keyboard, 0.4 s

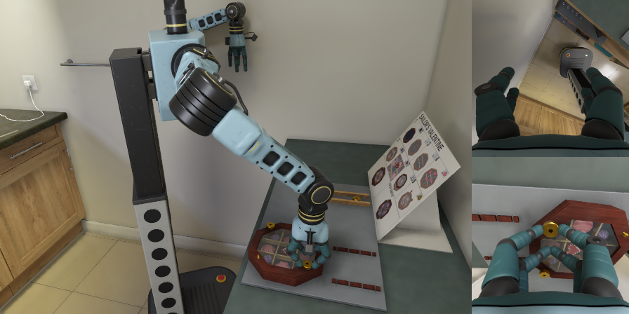R 154 599 631, 1 100 9, -98 0 22, 18, tips 18 -17 131, 19 18 131, -19 6 127, -19 -5 127. L -5 286 1473, 0 100 0, 25 0 -97, 106, tips 19 61 131, 19 -61 131, -19 -61 131, -19 61 131. Base. Camera 662, -2 44 90, 100 4 0

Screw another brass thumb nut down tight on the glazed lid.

R> d10 s10 e46 x15
